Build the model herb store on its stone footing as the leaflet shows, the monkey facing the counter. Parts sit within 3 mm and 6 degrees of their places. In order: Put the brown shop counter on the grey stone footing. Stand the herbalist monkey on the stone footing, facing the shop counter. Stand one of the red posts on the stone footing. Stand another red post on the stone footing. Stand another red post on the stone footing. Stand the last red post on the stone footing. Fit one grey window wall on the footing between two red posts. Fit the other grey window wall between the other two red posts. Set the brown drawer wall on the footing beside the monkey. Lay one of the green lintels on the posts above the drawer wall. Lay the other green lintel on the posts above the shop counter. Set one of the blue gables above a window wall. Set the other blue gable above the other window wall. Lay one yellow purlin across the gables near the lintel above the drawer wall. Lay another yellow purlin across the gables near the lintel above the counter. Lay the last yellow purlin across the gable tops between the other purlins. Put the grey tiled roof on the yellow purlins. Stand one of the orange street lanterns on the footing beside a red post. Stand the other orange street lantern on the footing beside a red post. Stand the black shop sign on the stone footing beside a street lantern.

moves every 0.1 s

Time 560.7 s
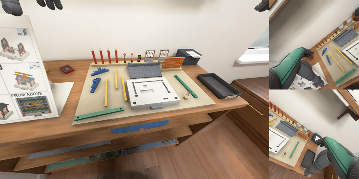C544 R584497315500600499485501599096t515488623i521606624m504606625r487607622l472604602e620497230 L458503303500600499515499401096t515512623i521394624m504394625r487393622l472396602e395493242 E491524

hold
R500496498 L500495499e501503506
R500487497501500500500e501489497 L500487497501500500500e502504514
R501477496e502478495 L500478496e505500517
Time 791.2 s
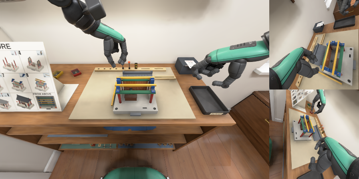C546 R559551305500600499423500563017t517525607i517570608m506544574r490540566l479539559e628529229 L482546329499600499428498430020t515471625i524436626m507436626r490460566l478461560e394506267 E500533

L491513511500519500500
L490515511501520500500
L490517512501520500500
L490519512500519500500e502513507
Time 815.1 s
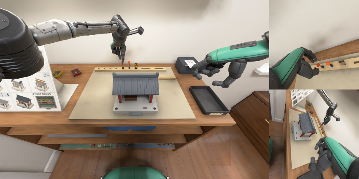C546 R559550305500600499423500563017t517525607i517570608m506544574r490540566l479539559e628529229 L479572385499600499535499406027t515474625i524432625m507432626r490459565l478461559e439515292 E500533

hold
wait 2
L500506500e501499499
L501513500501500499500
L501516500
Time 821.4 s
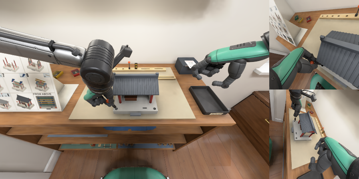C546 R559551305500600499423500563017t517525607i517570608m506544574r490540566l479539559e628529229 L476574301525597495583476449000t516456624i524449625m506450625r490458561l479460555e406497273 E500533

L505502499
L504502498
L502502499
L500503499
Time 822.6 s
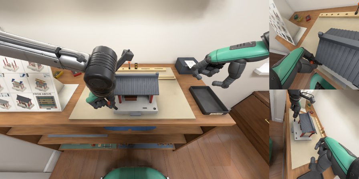C546 R559551305500600499423500563017t517525607i517570608m506544574r490540566l479539559e628529229 L477577300524597495583477449000t515455624i524449625m506450625r490458561l479460555e407498274 E500533

L506500502
L506500502501500501500
L505501502501500501500
L505501502501500501500e510496503
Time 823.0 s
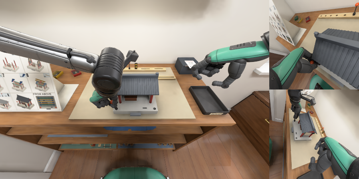C546 R559551305500600499423500563017t517525607i517570608m506544574r490540566l479539559e628529229 L479577301522597496583479449000t515455624i524449625m506450625r490458561l479460555e411497276 E500533

L505502502500500501500
L504503502500500501500
L502504501
hold
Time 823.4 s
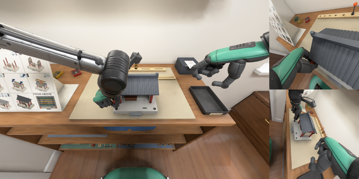C546 R559551305500600499423500563017t517525607i517570608m506544574r490540566l479539559e628529229 L480579302521598496584480449000t516456624i524448626m506450625r490458561l479460555e414497278 E500533

hold
L500500500
hold
Lt500498499i499502499
Lt500499500i500501500m500501500
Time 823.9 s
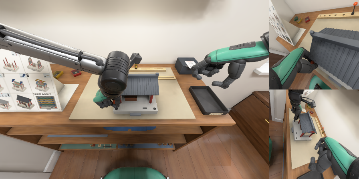C546 R559551305500600499423500563017t517525607i517570608m506544574r490540566l479539559e628529229 L480579302521598496584480449000t516456624i524447626m506450625r490458561l479460555e414497278 E500533

Lt500501500i500499500m500499500
Lt500501500i500499500m500498500
Lt499502500i500498500m500497500
Lt499503500i500497500m500496500
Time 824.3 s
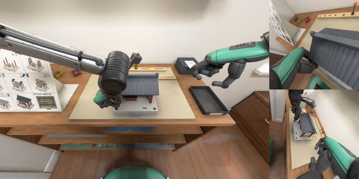C546 R559551305500600499423500563017t517525607i517570608m506544574r490540566l479539559e628529229 L480579302521598496584480449000t516458624i525445626m506448625r490458561l479460555e414497278 E500533

Lt499508500i500494499m500492500r500500501l500500501
Lt499511500i499492499m500490500r500500502l500500502
Li499493500
Lr500500502l500500502
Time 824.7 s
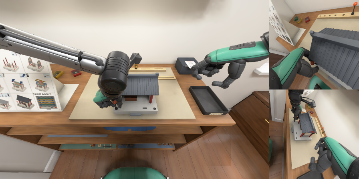C546 R559551305500600499423500563017t517525607i517570608m506544574r490540566l479539559e628529229 L480579302521598496584480449016t515468624i524437625m506438625r490458563l478460557e414497278 E500533

Lm500498500r500500502
Lt500501500
Lr500501502l500500501
hold
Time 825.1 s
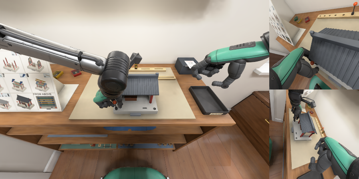C546 R559551305500600499423500563017t517525607i517570608m506544574r490540566l479539559e628529229 L480579302521598496584480449018t515469624i524436625m506437625r490459565l478460558e414497278 E500533

Ll500501501
Ll501501501
hold
hold
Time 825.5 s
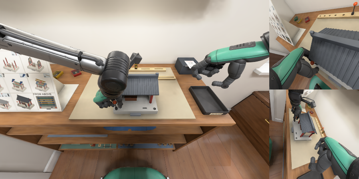C546 R559551305500600499423500563017t517525607i517570608m506544574r490540566l479539559e628529229 L480579302521598496584480449018t515469624i524436625m506437625r490460566l479461560e414497278 E500533

hold
Rt501498503i500503505m500500503
Rt501489512i500513514m499504520
Rt501478517i503526516m499525542
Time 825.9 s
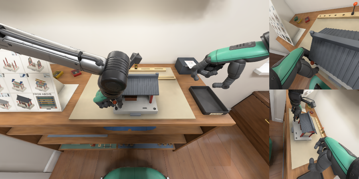C546 R559551305500600499423500563029t518518615i517580619m505544588r490540566l479539559e628529229 L480579302521598496584480449018t515469624i524436625m506437625r490460566l479461560e414497278 E500533

Rt500470512i506529509m500549544
Rt500475504i504517503m501556528
Rt498486499i504508499m501535507
Rt497494499i502503499m501518500
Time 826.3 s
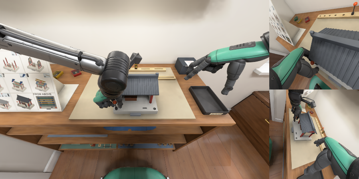C546 R559551305500600499423500563096t517490623i523603625m506601625r490540566l479539559e628529229 L480579302521598496584480449018t515469624i524436625m506437625r490460566l479461560e414497278 E500533

hold
hold
R493497508500503500500t500509501i500498500m500494500 L495497491
R485495518500506500500t500511501i500492500m500488500 L489494484t500504500i500497500m500497500
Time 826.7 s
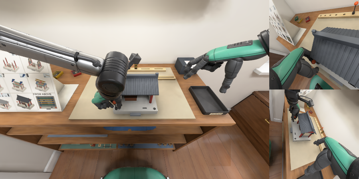C546 R557550307500600499425500566092t515493624i523599626m506602625r490540566l479539559e627528231 L479578300521598497584481449018t515469624i524436625m506437625r490460566l479461560e413497277 E500533

R474497528500509500500t500512501i501491500m500488500 L479485484t500506500i500494500m500494500
R468501536500512500500t500512500m500488500 L472477489i500495500
R464504541500514500500t500512500i500492499m500488500e482489550 L466468497t500503500
R463505542500514500500t500512500i500490500m500488500e478487548 L463463506e463501464
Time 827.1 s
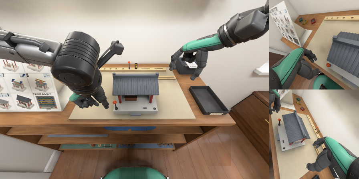C546 R544551323500600498437501578063t515508624i524588626m506586625r490540566l479539559e622525249 L467567296521598497583480449029t515475624i524431625m506431625r490460566l479461560e400496267 E500533

R464506542501513500500t500512500i500490500m500488500 L462461511500501501500
R464507542501513500500t500511500i500489500m500488500 L465464512500502501500
R464509543501513500500t500509500i500489500m500488500 L476476509500509502500
R464509543501513500500t500508500i500488500m500495500 L487487506501516502500
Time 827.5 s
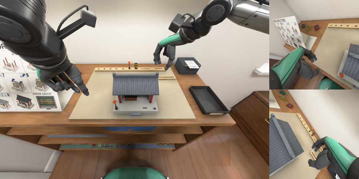C546 R528554341500600498453502588036t515521625i524574626m506571625r490540566l479539559e610521269 L455555301519598495579481441030t515475624i524431625m506431625r490460566l479461560e388499254 E500533

R464509542501513500500t500502500i500494500m500496500e460493537 L494493504501519503500
R464509542501513500500t500503500i500496500e458493533 L496495502501519503500
R465510542501513500500t500502499i500497499m500497499e454496531 L496496501501519502500
R465511542501514500500t500501500i500499500m500499500e451499528 L496496502501520502500e489516492
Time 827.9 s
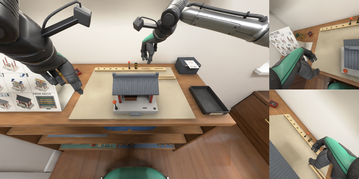C546 R513558358500600498470502595028t515525624i524568625m506568625r490540566l479539559e592519283 L452553302514599491559485421030t515475624i524431625m506431625r490460566l479461560e383503250 E500533

R464511542501514501500t500501500e447501525 L497496502502520502500
R465512542501513500500e443503521 L497497501502519502500
R465513542501513500500e438506516 L497497501502519501500
R466514541501512500500e432509511 L497497501501519501500
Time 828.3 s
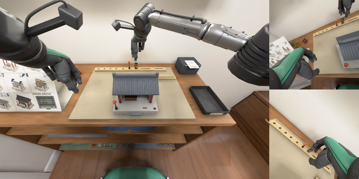C546 R498564376499600498488502599028t515525624i524568626m506568625r490540566l479539559e567520292 L451551302509599490535488407030t515475624i524431625m506431625r490460566l479461560e379509246 E500533

R470516536501511500500e432511505 L497497501501519501500
R476517529501509500500e436512498 L498497501502520501500
R487516517 L498498501502520501500
R496514506 L498498500502519501500
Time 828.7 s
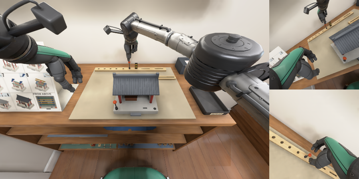C546 R490571386499600498498502600028t515525624i524568626m506568625r490540566l479539559e542525293 L450551303505599491507490401030t515475624i524431625m506431625r490460566l479461560e376514241 E500533

R501509501 L499498500502519501500
R501503501501501500500 L499498500503520501500
L498498501503520501500
L497498500502519501500
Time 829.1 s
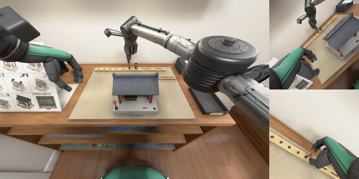C546 R490572386499600499499501600028t515525624i524568626m506568625r490540566l479539559e542526293 L449550303501600494478494403030t515475624i524431625m506431625r490460566l479461560e374519237 E500533

L498499500502519500500
L498499500502519500500
L498499501502520500500
L498499501502520500500
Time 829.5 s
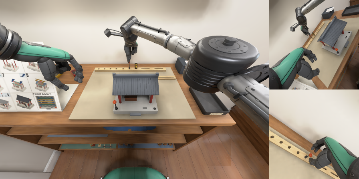C546 R490572386499600499499501600028t515525624i524568626m506568625r490540566l479539559e542526293 L448550304499600496451496413030t515475624i524431625m506431625r490460566l479461560e373523233 E500533

L498499500502519500500
L498499500502518500500
L498500500502517499500
L499501500502515499500
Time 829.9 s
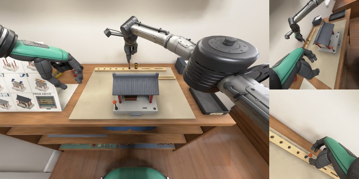C546 R490572386499600499499501600028t515525624i524568626m506568625r490540566l479539559e542526293 L447550304500600499430499428030t515475624i524431625m506431625r490460566l479461560e372525232 E500533

L499501500501511499500
L499502500501507500500
hold
L500500500500501500500
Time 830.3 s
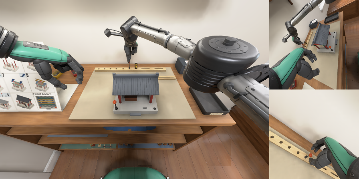C546 R490572386499600499499501600028t515525624i524568626m506568625r490540566l479539559e542526293 L447550304500600501424500435030t515475624i524431625m506431625r490460566l479461560e372526231 E500533

hold
hold
R500507499
R500513499
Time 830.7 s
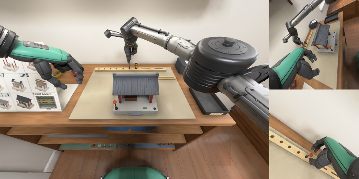C546 R490574386499600499499501600028t515525624i524568626m506568625r490540566l479539559e542526293 L447550304500600500424500435030t515475624i524431625m506431625r490460566l479461560e372526232 E500533

R501516499
R500516499
R500514499
R500511500
